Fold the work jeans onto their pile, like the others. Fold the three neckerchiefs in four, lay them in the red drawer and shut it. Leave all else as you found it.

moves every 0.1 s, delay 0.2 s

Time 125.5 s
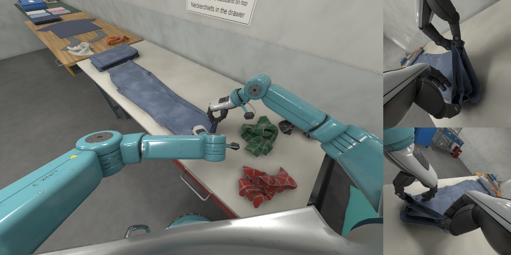C552 R526612347500600500408500538000t517545622i519558626m504553623e600574291 L508626327496599512530512405046t515484624i521422625m504422625e445576289 E492552

L501501498502500501500t500507500i500493500m500493500
L501500499502500501500t500502500i500498500m500498500e500506497
L500500499502500501500t500507500i500494500m500494500
L501500499502500500500t500502500i500498500m500498500
L501500498502500500500t500507500i500493500m500493500
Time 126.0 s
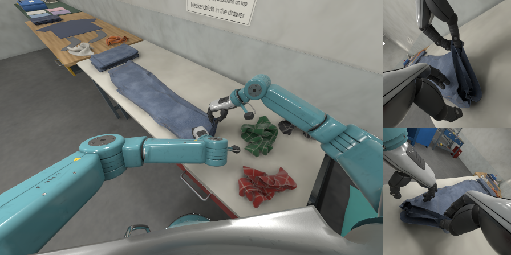C552 R526613347500600500408500538000t517545622i519558626m504553623e600574291 L508627327494599515529516406060t515491624i521415625m504415625e446578288 E492552

L501500498502500500500t500502500i500498500m500498500e501505496
L501500499502500501500t500507500i500494500m500494500e501506496
hold
hold
hold
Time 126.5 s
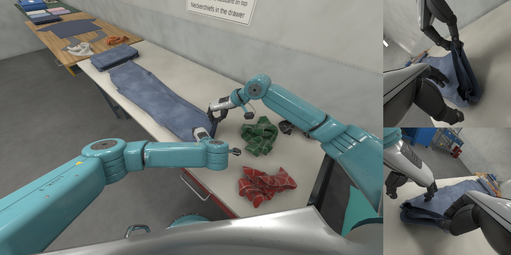C551 R526612347500600500408500539000t517545622i519558626m504553623e600574291 L509626326494598519529520406072t515497624i521409626m504410625e446580287 E492552

hold
hold
R501498500 L502501497504500501500i500499500m500499500
R501496500 L504501494508500502500t500501500m500498500e507507494
R500494499 L507502492511500503500i500499500e510513489
R500493499 L507504492513500504500i500498500e512516486
